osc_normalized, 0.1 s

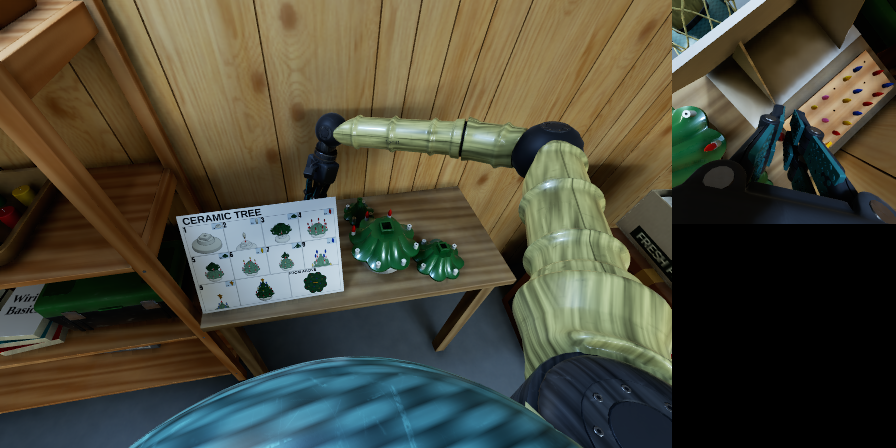R 766 -170 187, -14 32 -94, 92 40 0, 11. Base. Head -19 49. Camera 124 -26 848, 62 -21 -76, -32 -95 0

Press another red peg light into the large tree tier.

[-0.072, -0.108, 0.011, 0.001, -0.005, -0.106, 1.00, 0.000, 0.000, 0.000, 0.000, 0.000]
